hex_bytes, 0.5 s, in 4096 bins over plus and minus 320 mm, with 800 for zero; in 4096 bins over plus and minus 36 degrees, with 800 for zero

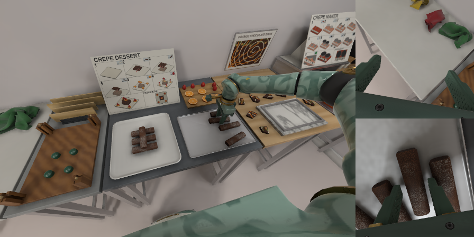R 225 516 436, 0 100 0, -12 0 99, 41. L -668 177 -62, -63 65 43, 57 1 82, 102. Base. Head -15 50. Camera 548, 0 77 64, 100 0 0

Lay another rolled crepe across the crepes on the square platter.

80080281C7FE7EF801B1C80080080080080080011E800800800800800
